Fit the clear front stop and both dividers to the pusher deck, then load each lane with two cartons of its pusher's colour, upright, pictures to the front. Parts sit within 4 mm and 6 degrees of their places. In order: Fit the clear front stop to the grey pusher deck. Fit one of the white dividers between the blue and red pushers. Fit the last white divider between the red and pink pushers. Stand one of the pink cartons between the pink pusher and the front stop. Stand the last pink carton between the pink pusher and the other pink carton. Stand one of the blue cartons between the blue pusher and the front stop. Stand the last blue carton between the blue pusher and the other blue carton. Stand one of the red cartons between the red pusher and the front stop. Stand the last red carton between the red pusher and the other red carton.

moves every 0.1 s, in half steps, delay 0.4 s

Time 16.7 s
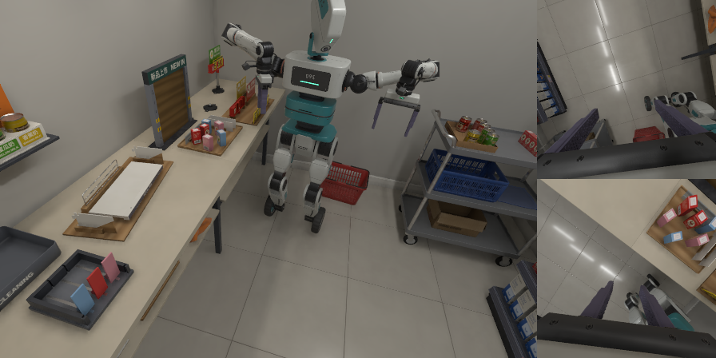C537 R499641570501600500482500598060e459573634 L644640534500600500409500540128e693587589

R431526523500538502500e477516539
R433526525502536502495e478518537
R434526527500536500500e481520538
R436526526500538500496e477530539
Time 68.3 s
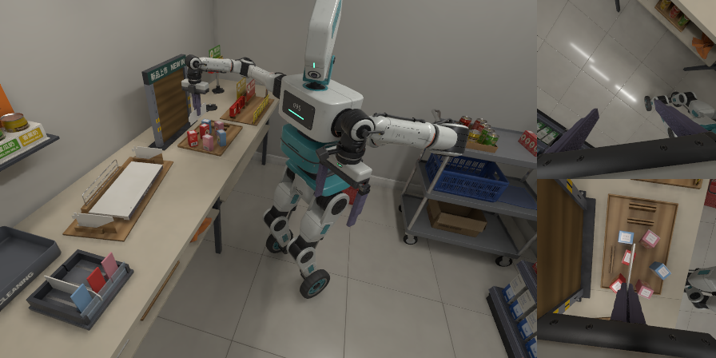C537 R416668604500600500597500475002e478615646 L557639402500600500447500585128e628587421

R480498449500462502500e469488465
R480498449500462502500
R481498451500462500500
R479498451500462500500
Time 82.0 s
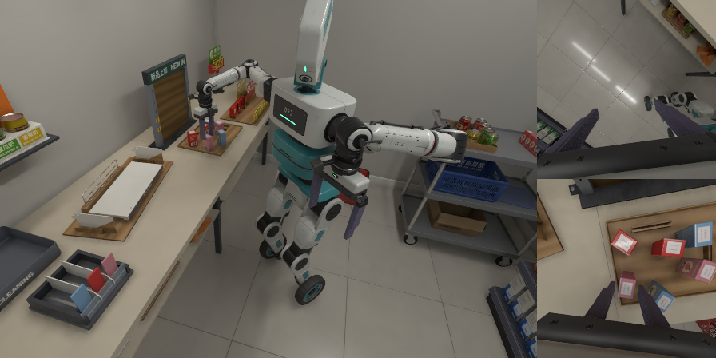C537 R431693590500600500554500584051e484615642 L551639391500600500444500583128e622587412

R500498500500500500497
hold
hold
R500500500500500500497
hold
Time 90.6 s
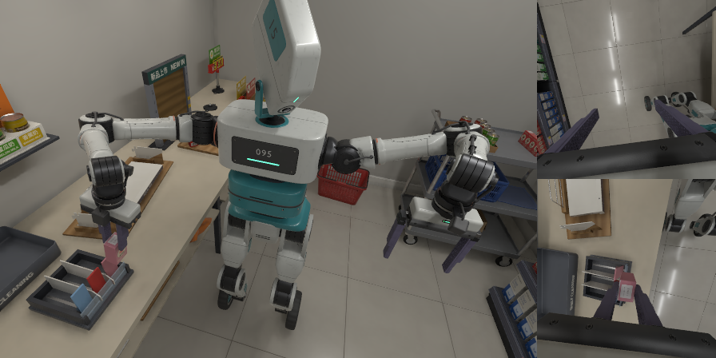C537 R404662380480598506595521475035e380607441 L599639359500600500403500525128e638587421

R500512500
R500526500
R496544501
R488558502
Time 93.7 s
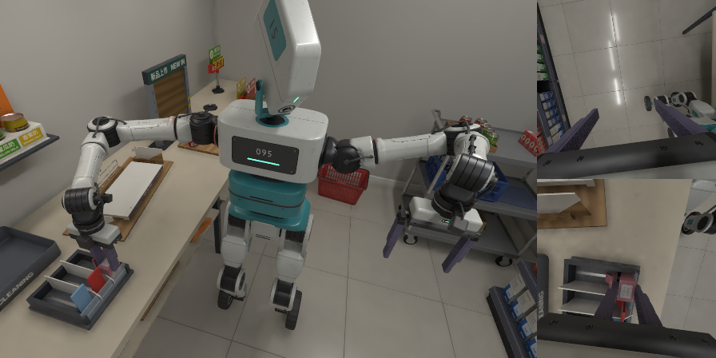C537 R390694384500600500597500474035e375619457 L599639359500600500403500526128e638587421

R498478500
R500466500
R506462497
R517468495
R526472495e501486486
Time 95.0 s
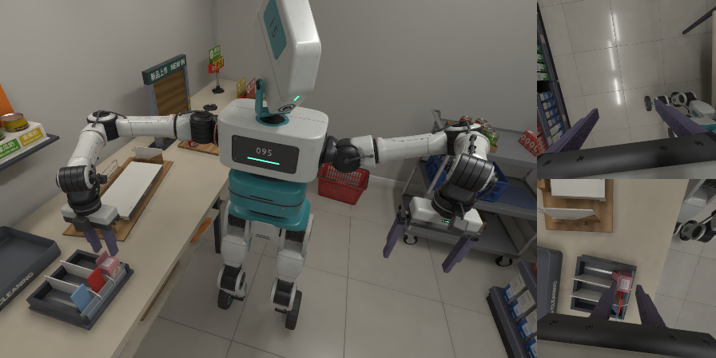C537 R391678387500600500599500485042e375614460 L599639359500600500403500526128e639587421

R452500550500462500500
R455500553502462500503
R460502556502462502500
R464502558500464502500
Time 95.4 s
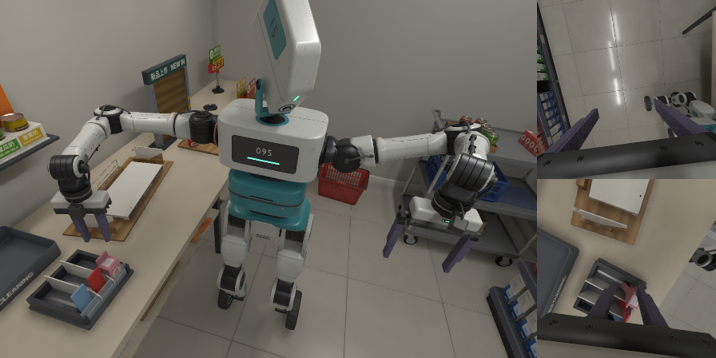C537 R380678398500600500599500512047e374615473 L599639359500600500403500526128e639587421

R466500559500464500500e512506553
R471500560500462500500e514508552
R473500562500462500500e516508552
R475500564500462500500e518504552
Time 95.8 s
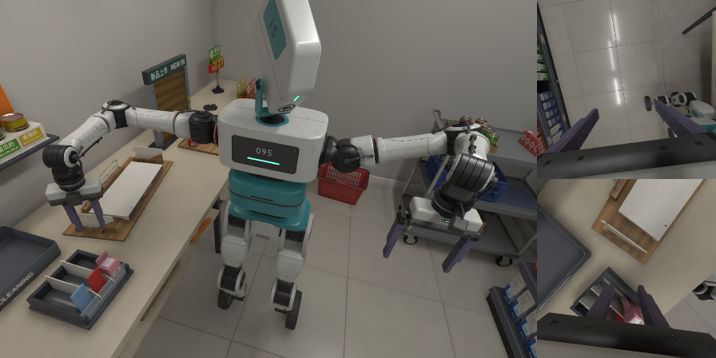C537 R370678409500600500592500540050e376615484 L599639359500600500403500526128e639587421

R478502567502462500500e522506551 Le502500500
R482502566502462500500
R484502566500464500500
R484502570500464500500
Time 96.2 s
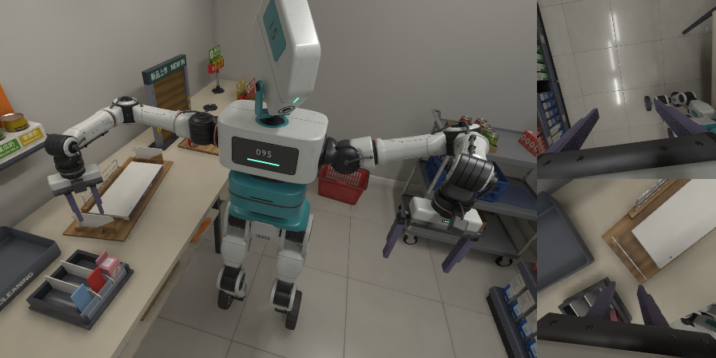C537 R362678425500600500575500567050e380616499 L599639359500600500403500526128e638587421

R484500570500462500500
R487500572502462500500
R491500571502462500500e535510544
R491500573500462500500
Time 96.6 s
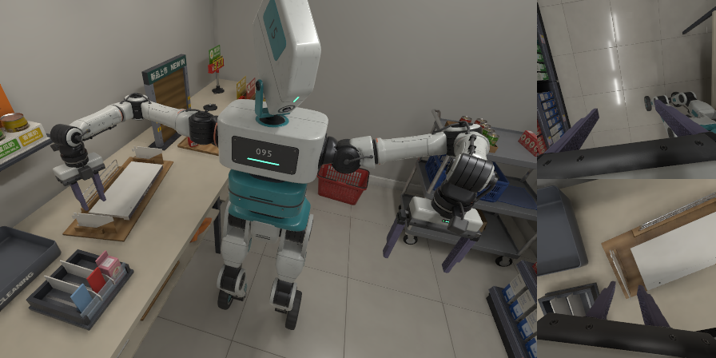C537 R359679437500600500556500583050e384617508 L599639359500600500403500526128e638587421

R491502573500464500500
R492502569502466500500
R496500554502472500500
R497500537500482500500
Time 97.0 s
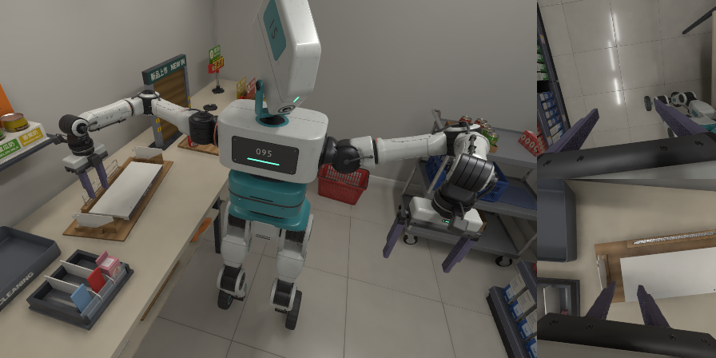C537 R356678455500600500527500596050e394619521 L599639359500600500403500525128e639587421

R497500517500490500500
R499500504
Re500506500
hold
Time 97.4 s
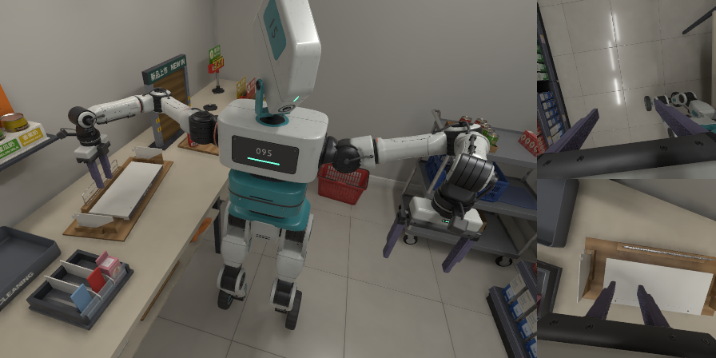C537 R355679467500600500506500600050e400618527 L599639359500600500403500526128e639587421

hold
hold
hold
R500500500
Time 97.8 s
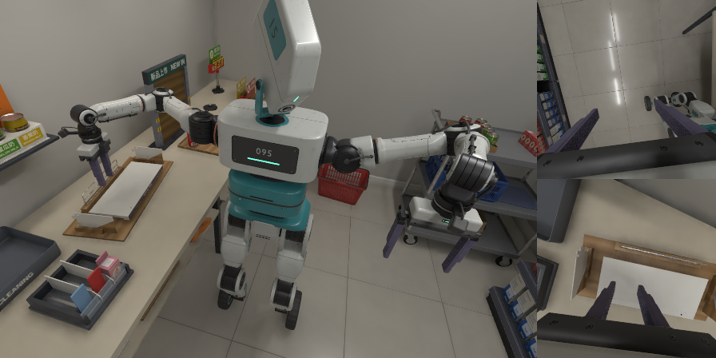C537 R354679470501600500501500600050e401619528 L599639359500600500403500526128e639587421

hold
R500500502
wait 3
B498500497
B492500489
B483500477
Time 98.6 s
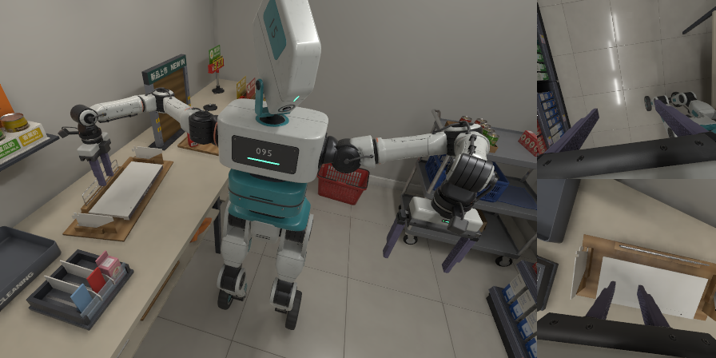C537 R355679470501600500501500600050e401619528 L599639359500600500403500526128e639587421

L498498502 B474501465
R501500504 B466502454
R501500504 B459502444
L500500500 B454502436
R501500504500502500500 B449503431
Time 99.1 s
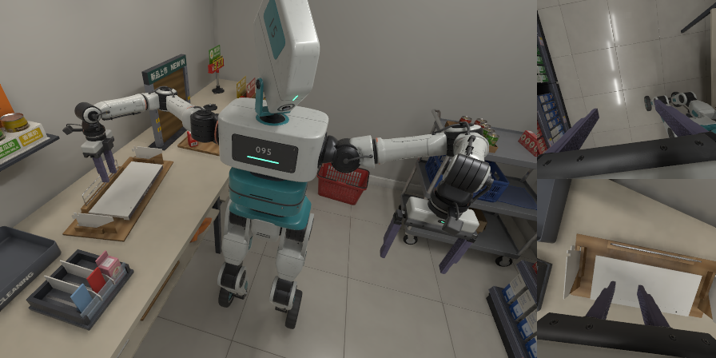C537 R356679482501600500506500600050e407619541 L595640359500600500405500530128e637587419

R500500502 B446504427
B445504424
B445504423
B446504425
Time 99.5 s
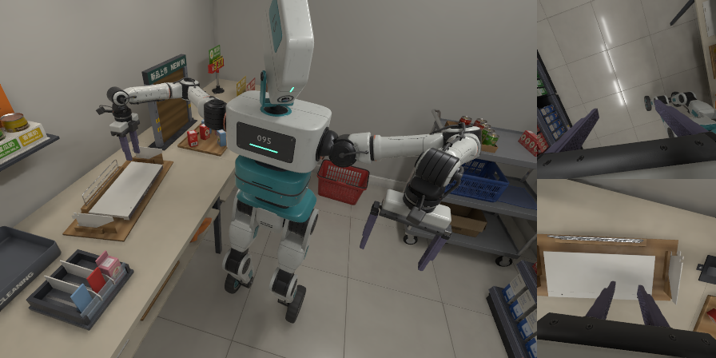C537 R366679521501600500521500598050e423619568 L583640363500600500410500544128e634587416

B449504429
B453503435
B458502443
B465501452
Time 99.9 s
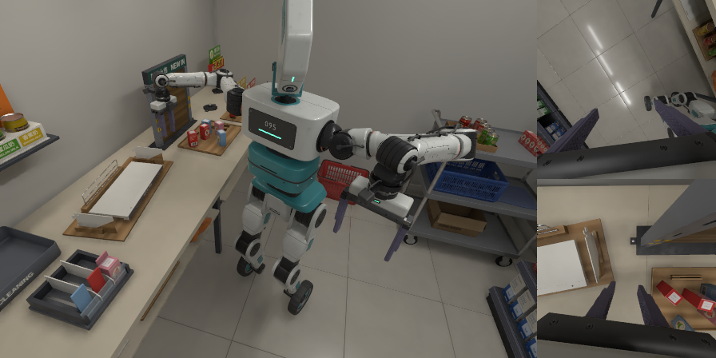C537 R395679582501600500546500589050e468619617 L564639374500600500424500566128e627586411

R498500498 L500500498 B473501462
R497500496 B481501473
B489501485
R497500496502498500500 L502502498
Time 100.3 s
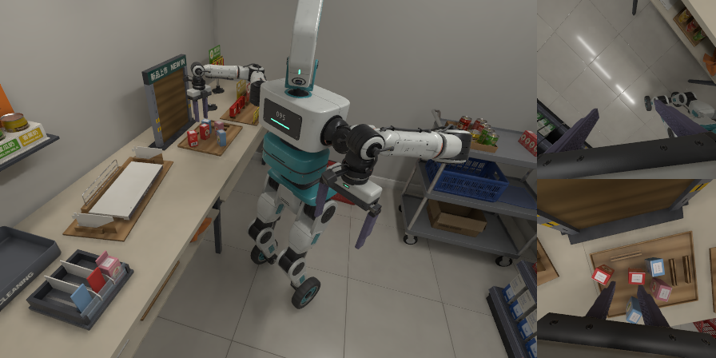C537 R423679617500600499561500580050e495619636 L554639383500600500437500578128e623586410

hold
hold
L500500502
hold
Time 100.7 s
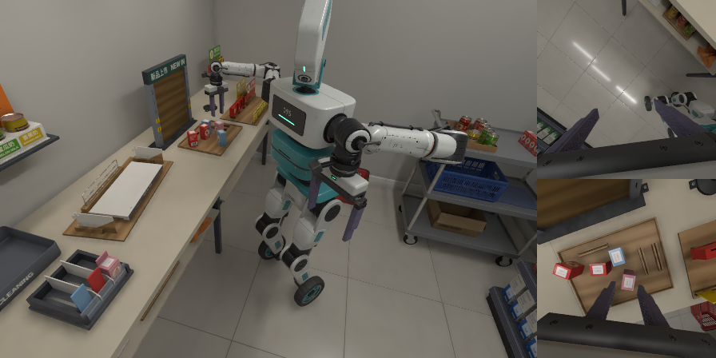C537 R439679633500600499567500574050e513619646 L550639389500600500444500583128e620587409

hold
hold
R502512502
R504526501
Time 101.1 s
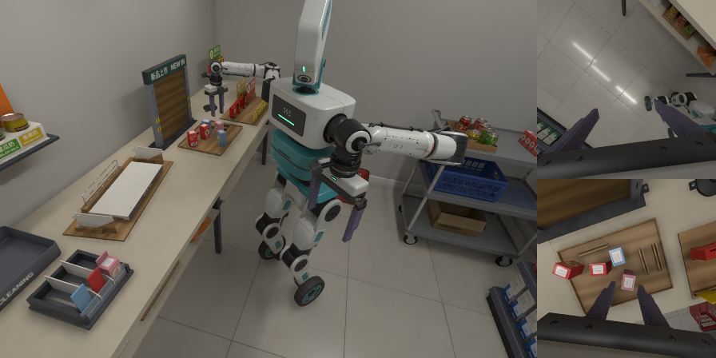C537 R439679633500600500567500575050e512619646 L550639388500600500444500583128e621587409

R507542503500502500500
R507552503
R507552503e506512499
R504544501
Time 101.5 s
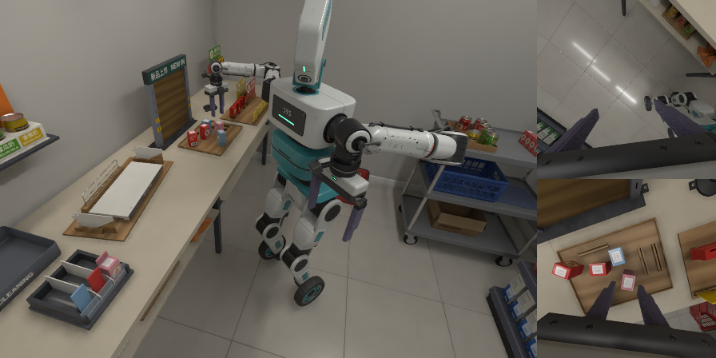C537 R439680633500600500567500574050e512619646 L550639388500600500444500583128e621587409

R500534500
R500526500
R500514500
hold
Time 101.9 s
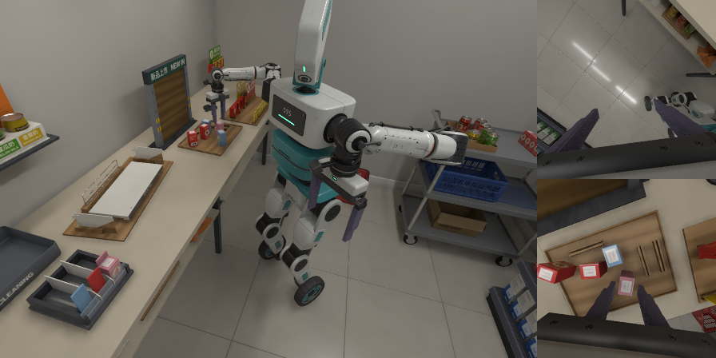C537 R440690633501600500567499574050e514620646 L550639388500600500444500583128e621587409

hold
R500500500500500500497
hold
hold
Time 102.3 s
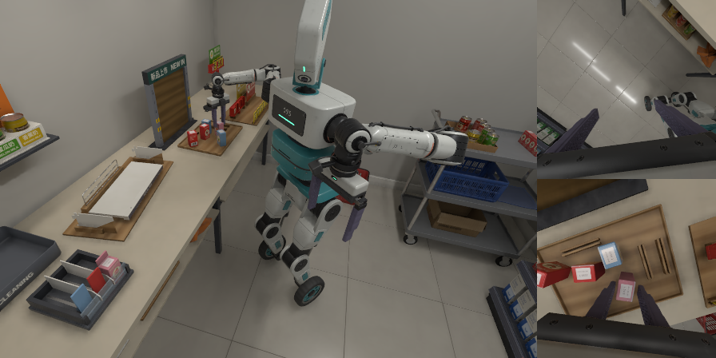C537 R440696634500600500567500574050e514620646 L550639388500600500444500583128e621587409

hold
R500500500500500500497
hold
R500500500500500500497
hold
R500500500500500500497
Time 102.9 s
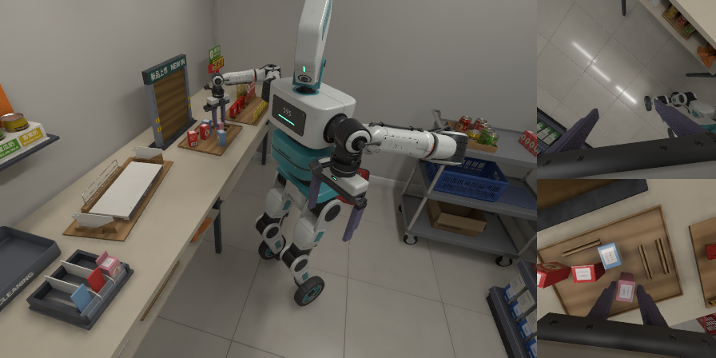C537 R440696634500600500567500574047e514620646 L550639388500600500444500583128e621587409

hold
R500500500500500500497
hold
R500500500500500500497
